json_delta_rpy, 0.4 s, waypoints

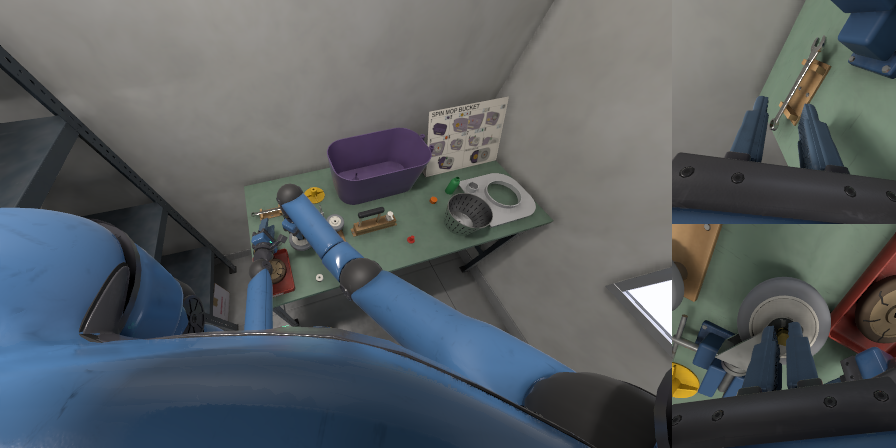R 468 230 116, 0 0 -100, -95 33 0, 12. L 495 381 83, 91 32 -28, -13 -42 -90, 32. Base. Camera 97 14 853, 51 11 -85, 21 -98 0

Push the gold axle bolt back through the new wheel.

{"right": {"position": {"x": 0.9, "y": 1.2, "z": -1.3}, "rotation": {"roll": 0.4, "pitch": 0.2, "yaw": -42.5}, "grip": 0.00}, "left": {"position": {"x": 34.1, "y": 21.4, "z": -13.7}, "rotation": {"roll": -11.1, "pitch": 9.2, "yaw": -11.1}}}
